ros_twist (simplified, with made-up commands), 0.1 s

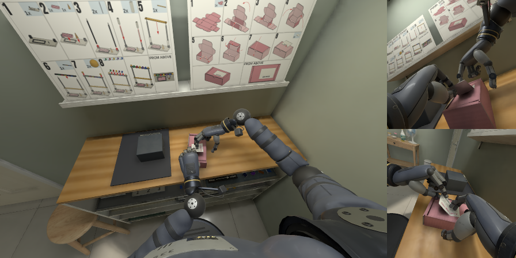R 459 -121 886, -28 28 -92, 36 92 16, 62, tips 15 8 124, 24 86 125, 8 86 124, -10 40 66, -21 39 59. L 436 -57 909, 82 -11 -56, -57 -8 -82, 0, tips 16 -39 124, 17 -51 125, 6 -44 68, -10 -41 61, -22 -40 55. Base. Head -9 49. Camera 125 -12 1422, 65 -10 -75, -15 -99 0

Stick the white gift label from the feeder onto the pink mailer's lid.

right_twist: {linear: {x: 0.000, y: 0.000, z: 0.000}, angular: {x: 0.00, y: 0.00, z: 0.00}}
right_gripper: {position: 0.062}
right_thumb: {thumb_x: 0.000, thumb_y: 0.000, thumb_z: 0.000}
right_index: {index_x: 0.000, index_y: 0.000, index_z: 0.000}
right_middle: {middle_x: 0.000, middle_y: 0.000, middle_z: 0.000}
right_ring: {ring_x: 0.000, ring_y: 0.000, ring_z: 0.000}
right_little: {little_x: 0.000, little_y: 0.000, little_z: 0.000}
left_twist: {linear: {x: 0.000, y: 0.000, z: 0.000}, angular: {x: 0.00, y: 0.00, z: 0.00}}
left_gripper: {position: 0.000}
left_thumb: {thumb_x: -0.005, thumb_y: 0.022, thumb_z: 0.005}
left_index: {index_x: -0.005, index_y: -0.018, index_z: 0.012}
left_middle: {middle_x: 0.000, middle_y: 0.000, middle_z: 0.000}
left_ring: {ring_x: 0.000, ring_y: 0.000, ring_z: 0.000}
left_little: {little_x: 0.000, little_y: 0.000, little_z: 0.000}
cmd_vel: {linear: {x: 0.000, y: 0.000}, angular: {z: 0.00}}
head: {pan: 0.00, tilt: 0.00}
